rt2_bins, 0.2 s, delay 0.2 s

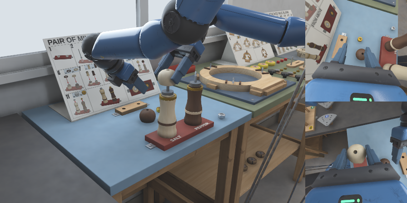R 394 141 191, 1 71 -71, 100 -1 0, 56. L 571 107 105, 5 -70 -71, -100 -7 0, 54. Base. Camera -141 687 422, 68 -63 -38, -67 -74 0

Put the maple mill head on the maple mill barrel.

0 128 128 119 128 128 128 129 128 128 128 128 128 128 110 128 128 128
